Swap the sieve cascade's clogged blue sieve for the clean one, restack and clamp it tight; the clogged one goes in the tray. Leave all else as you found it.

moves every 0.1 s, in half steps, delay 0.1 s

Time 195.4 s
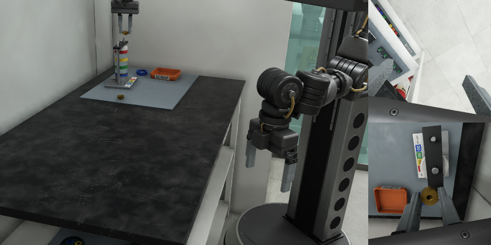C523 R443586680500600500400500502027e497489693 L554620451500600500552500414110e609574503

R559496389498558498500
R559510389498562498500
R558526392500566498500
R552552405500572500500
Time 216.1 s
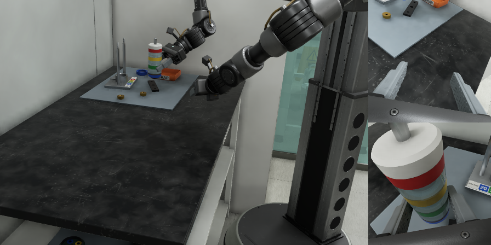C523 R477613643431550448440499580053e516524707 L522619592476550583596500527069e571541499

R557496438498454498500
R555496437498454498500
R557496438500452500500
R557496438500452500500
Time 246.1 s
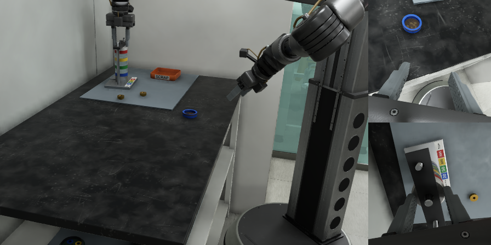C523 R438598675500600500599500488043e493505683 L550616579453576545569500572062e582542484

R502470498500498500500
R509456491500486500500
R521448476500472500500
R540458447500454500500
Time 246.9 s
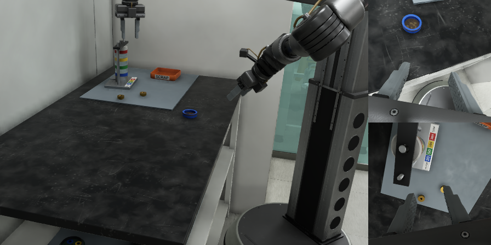C523 R451586657499600500593501537043e497498691 L550616579453576545569500572062e582542484

R564560415500416498500
R549588438500414498500
R534608456500416498500
R518618475498424500500e490550461
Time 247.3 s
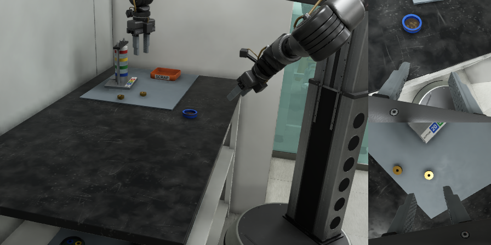C523 R463601642500600501555499584043e494502686 L550616579453576545569500572062e582542484

R510620488498430500500e491552459
R504610497498440500500e496550462
R500596500500448500500
R498570500500462502500
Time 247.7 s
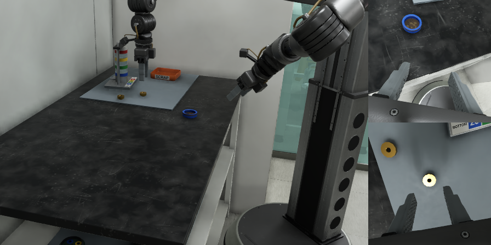C523 R465625639501600500510500600043e492513677 L550616579453576545569500572062e582542484

R500544500498478502500
R500520500498490502500
hold
hold
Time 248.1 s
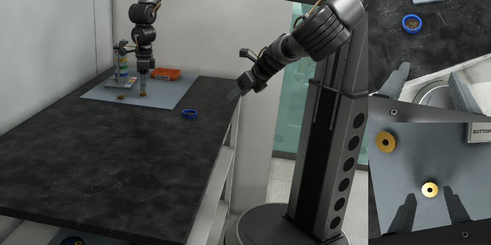C523 R465633639500600500494500600043e493519673 L550616579453576545569500572062e582542484

hold
hold
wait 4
R498512502
R498526502
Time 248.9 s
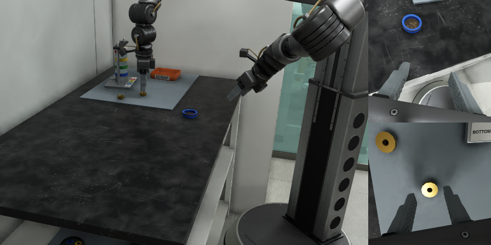C523 R465634639500600500495500600043e493520672 L550616579453576545569500572062e582542484

R500532500
R500526498
R502516500
hold
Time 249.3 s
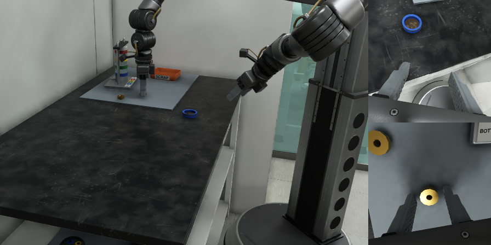C523 R465639639500600500495500600043e493523670 L550616579453576545569500572062e582542484

R500500500
hold
hold
R500500500500500500493
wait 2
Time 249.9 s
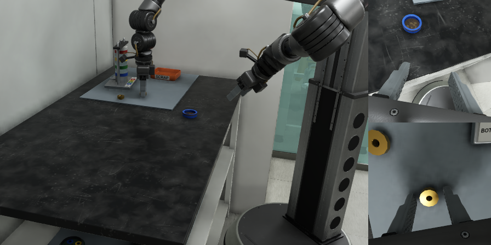C523 R465639639500600500495500600043e493524670 L550616579453576545569500572062e582542484

R500500500500500500493
R500500500500500500493
R500500500500500500493
R500498500500500500493
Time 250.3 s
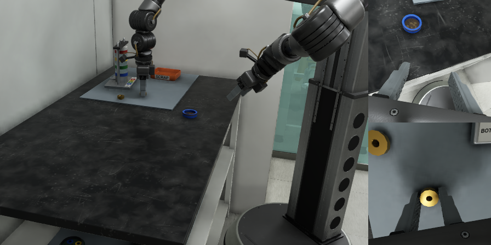C523 R465639639500600500495500600028e493524670 L550616579453576545569500572062e582542484

hold
R500492500500496500500
R500478500500490500493
R500452500500480500504
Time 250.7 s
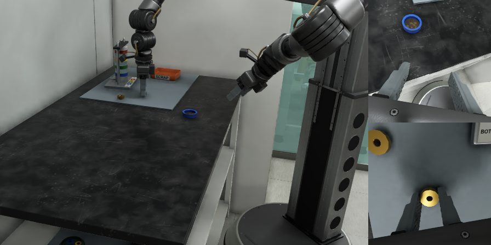C523 R465638639500600500493500600027e493523670 L550616579453576545569500572062e582542484

R502420500500468500500
R502394500500456498500
R500378500502448498500
R495372507502442500500
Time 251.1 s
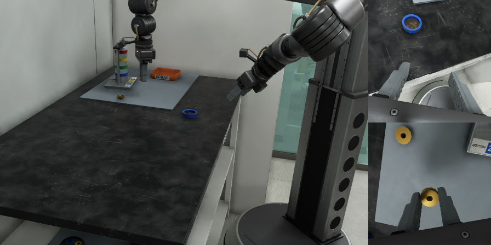C523 R465621639500600500468500595027e492513676 L550616579453576545569500572062e582542484

R489372520500436500500e504416540
R478382542500432498500
R467398562502428498500
R457422584502428498500
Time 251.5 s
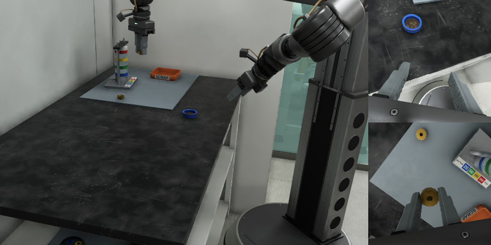C523 R460593647500600500423500564027e495493688 L550616579453576545569500572062e582542484

R447450600500432500500
R442476608500436500500
R439492613500440500500
R441502611502444500500
